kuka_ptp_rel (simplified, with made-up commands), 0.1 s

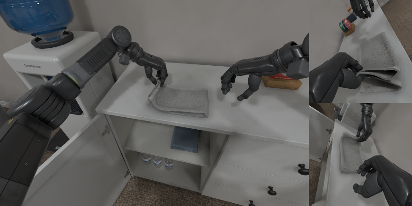R joints 115 41 -91 87 110 -56 -17, 601 -106 481, 5 8 -100, 49 87 9, 30, tips 15 24 124, 21 69 126, 4 69 125, -13 70 121, -28 72 109. L joints 96 30 -64 56 103 -75 -48, 677 158 431, 4 -10 -99, -34 94 -10, 0, tips 16 -43 123, 20 -58 126, 3 -54 125, -12 -49 122, -28 -51 109. Torso joints 144. Camera 197 24 789, 69 23 -68, 26 -96 -6

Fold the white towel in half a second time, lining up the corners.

L: PTP_REL {A1 -0.79, A2 0.47, A3 0.84, A4 0.60, A5 0.61, A6 0.86, A7 -0.51}
L: SET_thumb({thumb_x -2.5, thumb_y 15.5, thumb_z 8.5})
L: SET_index({index_x 0.5, index_y -11.1, index_z 4.5})
L: SET_middle({middle_x -0.2, middle_y -6.4, middle_z 1.8})
L: SET_ring({ring_x 0.0, ring_y -4.1, ring_z 0.0})
L: SET_little({little_x -0.1, little_y -4.5, little_z 0.0})
